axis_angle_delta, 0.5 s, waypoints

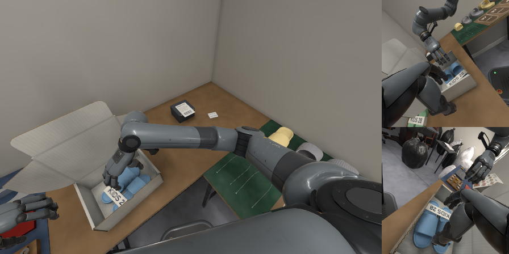R 355 172 969, 0 0 -100, -55 84 0, 80, tips 17 -2 124, 28 95 124, 6 95 124, -17 95 121. L 241 387 1021, 4 -6 -100, -59 81 -7, 60, tips 17 -9 123, 27 -85 125, 6 -85 124, -16 -85 121. Base. Head -12 50. Camera 125 -16 1476, 63 -13 -77, -21 -98 0

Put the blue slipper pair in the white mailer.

right position: -0.2 0.3 -5.0; gripper: 7.5; thumb: 0.0 0.3 0.0; index: 0.0 -0.2 0.0; middle: 0.0 -0.1 0.0; ring: 0.0 -0.2 0.0
left position: 0.0 0.0 0.0; gripper: 6.0; thumb: 0.0 0.0 0.0; index: 0.0 -0.1 0.0; middle: 0.0 0.0 0.0; ring: 0.0 0.0 0.0
base: 0.0 0.0 0.0
head: 0.1 -0.1
